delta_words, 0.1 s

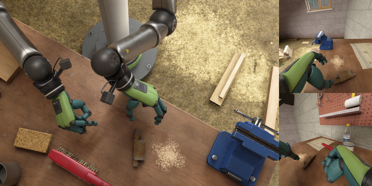R -127 782 113, 69 70 -20, -1 -26 -97, 0, tips 21 44 80, 18 48 124, 6 44 74, -10 40 66, -22 39 60. L 28 770 125, 1 86 -51, -100 4 6, 59, tips 15 -10 124, 23 -84 125, 6 -83 125, -10 -40 66, -21 -39 59. Camera 1766, 2 97 26, 100 -2 0

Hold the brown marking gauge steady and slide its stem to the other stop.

done
